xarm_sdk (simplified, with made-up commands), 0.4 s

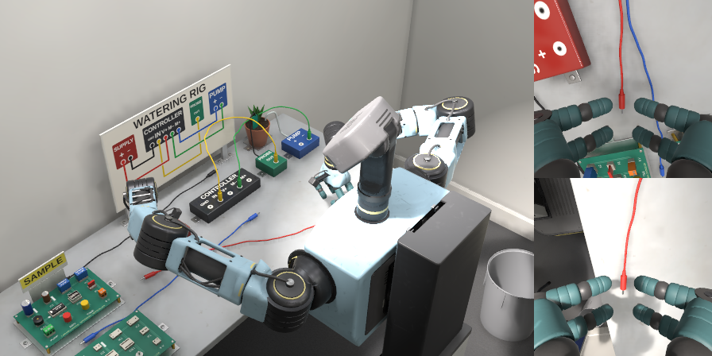R 374 -307 67, 0 0 -100, 99 -12 0, 21, tips 19 -19 110, 19 19 109, -19 19 110, -19 -19 109. L 587 172 68, 0 0 -100, -96 27 0, 21, tips 19 19 109, 19 -18 109, -19 -19 109, -19 18 109. Base. Camera -480 855 1340, 53 -56 -64, -74 -68 -2
right.set_servo_cartesian([373.9, -306.6, 67.0, 179.9, -0.1, 83.0])
right.set_gripper_position(163)
right.move_thumb(18.6, -18.8, 109.5)
right.move_index(18.6, 18.8, 109.0)
right.move_middle(-18.6, 18.8, 109.5)
right.move_ring(-18.6, -18.9, 109.5)
left.set_servo_cartesian([587.0, 171.9, 67.5, -180.0, 0.2, -105.5])
left.set_gripper_position(156)
left.move_thumb(18.6, 18.6, 109.2)
left.move_index(18.6, -18.2, 109.0)
left.move_middle(-18.6, -18.7, 109.2)
left.move_ring(-18.6, 18.3, 109.3)
base.move(0.0, 0.0, 0.0)

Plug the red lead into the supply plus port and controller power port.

right.set_servo_cartesian([375.2, -309.7, 32.3, 180.0, -0.1, 80.6])
right.set_gripper_position(161)
right.move_index(18.6, 18.9, 108.9)
right.move_ring(-18.6, -18.9, 109.4)
left.set_servo_cartesian([588.3, 171.1, 32.3, -180.0, 0.2, -105.0])
left.set_gripper_position(155)
left.move_thumb(18.5, 18.6, 109.2)
left.move_index(18.6, -18.2, 108.9)
left.move_middle(-18.6, -18.7, 109.1)
left.move_ring(-18.6, 18.3, 109.2)
base.move(0.0, -0.1, 0.0)
